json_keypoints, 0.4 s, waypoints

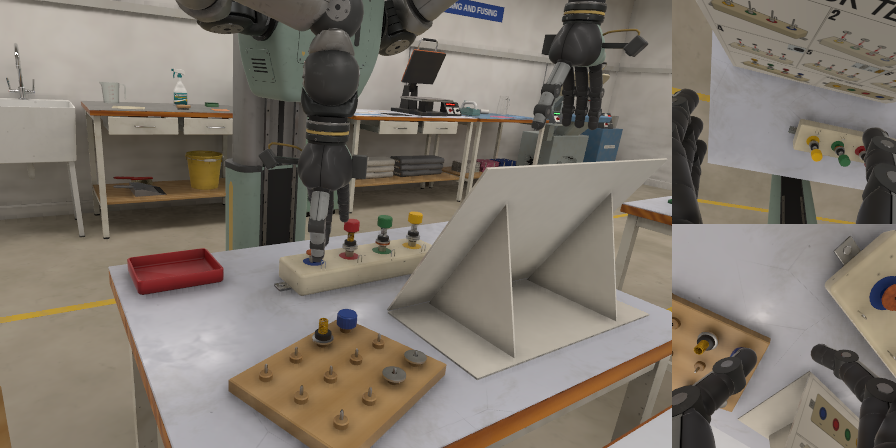R 484 -295 121, 1 0 -100, -68 73 -1, 44, tips 0 -32 145, 23 104 128, 0 30 146, -23 104 128. L 620 93 312, 0 0 -100, 0 -100 0, 126, tips 0 76 145, 23 -74 147, 0 -74 147, -23 -74 147. Base. Camera 982 -713 357, -71 63 -30, 65 76 7
{"right": {"points": [482.8, -295.1, 240.9, 505.9, -318.3, 121.2, 462.5, -271.6, 120.7], "thumb": [0.0, -31.6, 144.9], "index": [23.0, 103.5, 128.3], "middle": [0.0, 29.9, 146.3], "ring": [-23.0, 103.5, 128.3]}, "left": {"points": [620.1, 93.2, 432.2, 619.8, 20.4, 312.1, 619.8, 166.5, 312.3], "thumb": [0.0, 75.7, 144.9], "index": [23.0, -74.1, 146.5], "middle": [0.0, -74.1, 146.5], "ring": [-23.0, -74.1, 146.5]}, "base": [0.0, 0.0, 0.000]}

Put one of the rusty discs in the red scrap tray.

{"right": {"points": [391.0, -231.6, 245.3, 410.4, -256.9, 125.3, 372.2, -205.6, 125.4], "thumb": [0.0, -31.3, 144.9], "index": [23.0, 103.8, 128.5], "middle": [0.0, 29.6, 146.3], "ring": [-23.0, 103.8, 128.5]}, "left": {"points": [620.4, 93.2, 432.3, 620.3, 20.3, 312.2, 620.3, 166.4, 312.4]}}
